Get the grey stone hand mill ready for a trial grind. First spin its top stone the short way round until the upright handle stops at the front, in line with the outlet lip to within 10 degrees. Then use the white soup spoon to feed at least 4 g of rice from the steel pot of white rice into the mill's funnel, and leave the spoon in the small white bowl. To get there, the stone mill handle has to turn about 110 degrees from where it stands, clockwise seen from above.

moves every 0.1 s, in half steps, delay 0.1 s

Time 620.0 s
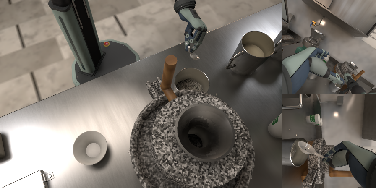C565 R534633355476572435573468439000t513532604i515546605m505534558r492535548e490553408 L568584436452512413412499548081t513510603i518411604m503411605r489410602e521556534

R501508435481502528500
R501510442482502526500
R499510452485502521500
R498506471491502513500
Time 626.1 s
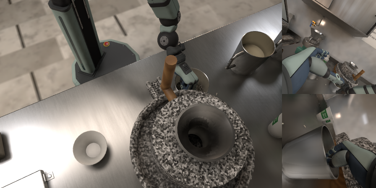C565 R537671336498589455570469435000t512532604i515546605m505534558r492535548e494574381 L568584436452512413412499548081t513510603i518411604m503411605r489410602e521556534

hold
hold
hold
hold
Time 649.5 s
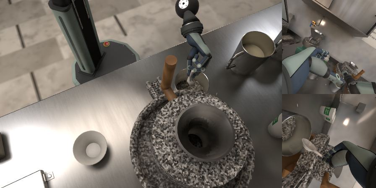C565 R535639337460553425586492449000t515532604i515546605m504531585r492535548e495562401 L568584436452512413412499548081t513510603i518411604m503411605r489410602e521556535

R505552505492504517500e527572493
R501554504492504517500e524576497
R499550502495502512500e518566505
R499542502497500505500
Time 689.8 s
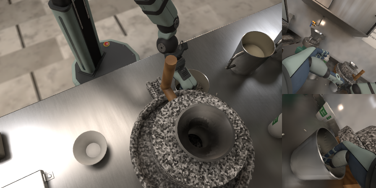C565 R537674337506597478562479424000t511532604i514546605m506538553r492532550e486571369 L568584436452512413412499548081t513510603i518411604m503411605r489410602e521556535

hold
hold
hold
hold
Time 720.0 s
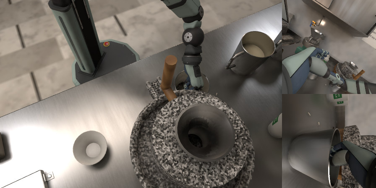C565 R536673336459586468555495417000t514543600i520543605m504536599r492535548e498582385 L568584436452512413412499548081t513510603i518411604m503411605r489410602e521556535

Rt503518490
Rr500501499
Ri495483491r500499500
Rm500498499r499497501
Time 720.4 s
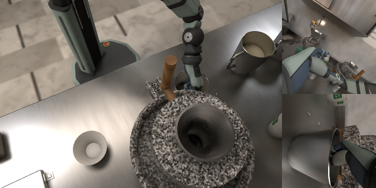C565 R536673336459586468555495417000t514543601i520543605m504536599r492536547e498582385 L568584436452512413412499548081t513510603i518411604m503411605r489410602e521556535

Rr499496500
Rr499496500
Rr499496500
Rr500497501
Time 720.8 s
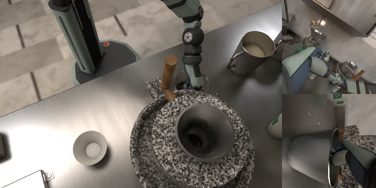C565 R536673336459586468555495417000t514543601i520543605m504536599r491532548e498582385 L568584436452512413412499548081t513510603i518411604m503411605r489410602e521556535

Rr502498503
Rr503500504
Rr502502504
Rr502505502
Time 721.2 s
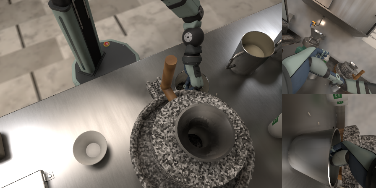C565 R536673336459586468555495417000t513543601i520543605m504536599r493530551e498582385 L568584436452512413412499548081t513510603i518411604m503411605r489410602e521556535

Rr500504500
Rr499503498
Rr497501496
Rr498499495
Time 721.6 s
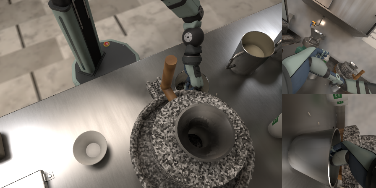C565 R536673336459586468555495417000t514543601i520543605m504537599r493534551e498582385 L568584436452512413412499548081t513510603i518411604m503411605r489410602e521555535

Rr498497496
Rr498495498
hold
Rr500497502
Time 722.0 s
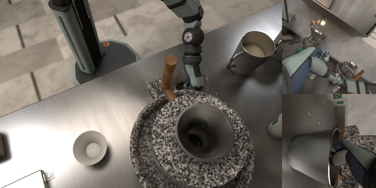C565 R536673336459586468555495417000t514543601i520543605m504536599r490531547e498582385 L568584436452512413412499548081t513510603i518411604m503411605r489410602e521556535

Rr503499504
Rr503501505
Rr502504503
Rr502505502
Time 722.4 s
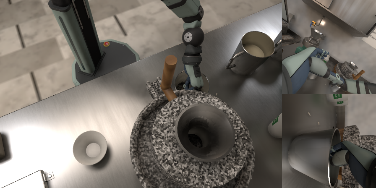C565 R536673336459586468555495417000t513543601i520543605m504537599r492529551e498582385 L568584436452512413412499548081t513510603i518411604m503411605r489410602e521556535

Rr501505501
Ri495484492r500503499
Rr498501497
Rr498498496
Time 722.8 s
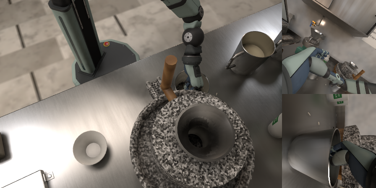C565 R536673336459586468555495417000t513543601i520543605m504537599r493535551e498582385 L568584436452512413412499548081t513510603i518411604m503411605r489410602e521556535

Rr498496497
Ri495483491r498495498
Rr498496498
Rr499496500
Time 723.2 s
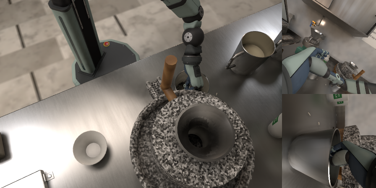C565 R536673336459586468555495417000t513543601i520543605m504536599r490531548e498582385 L568584436452512413412499548081t513510603i518411604m503411605r489410602e521556535

Rr501499502
Rr503502505
Rr503504503
Rr502505502
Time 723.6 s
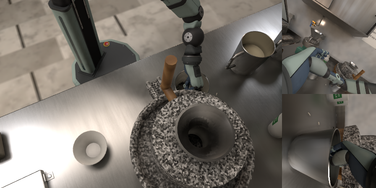C565 R536673336459586468555495417000t514543601i520543605m504536599r491529549e498582385 L568584436452512413412499548081t513510603i518411604m503411605r489410602e521556535

Rr501505502
Rr500504500
Rr499501499
Rr498498496
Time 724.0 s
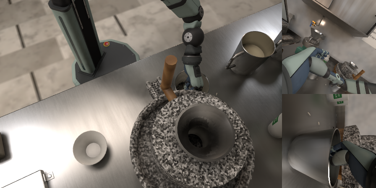C565 R536673336459586468555495417000t514543601i520543605m504536599r493535551e498582385 L568584436452512413412499548081t513510603i518411604m503411605r489410602e521556535

Rr498495498
Rr498495498
Rr498495498
Rr499496499
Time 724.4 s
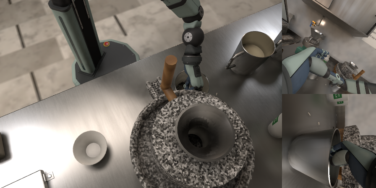C565 R536673336459586468555495417000t514543601i520543605m504536599r491530548e498582385 L568584436452512413412499548081t513510603i518411604m503411605r489410602e521556535

Rr501499500
Rr503502502
Rr502505502
Rr502505502
